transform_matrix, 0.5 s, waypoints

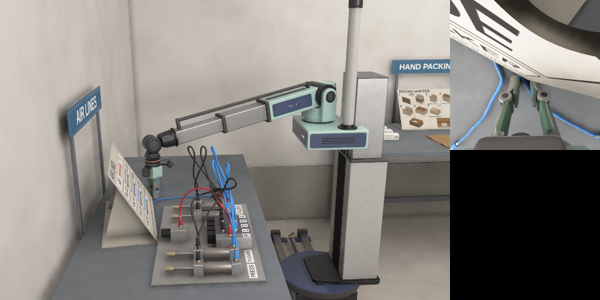R 841 317 836, 2 2 -100, 68 -73 0, 16. Base. Camera 632 2211 1591, -5 -96 -28, -100 6 -1
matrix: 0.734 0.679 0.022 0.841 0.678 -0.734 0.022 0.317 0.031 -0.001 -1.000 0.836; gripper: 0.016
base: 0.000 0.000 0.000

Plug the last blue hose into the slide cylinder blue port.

matrix: 0.798 0.602 0.027 0.841 0.602 -0.799 0.014 0.319 0.030 0.005 -1.000 0.837; gripper: 0.007
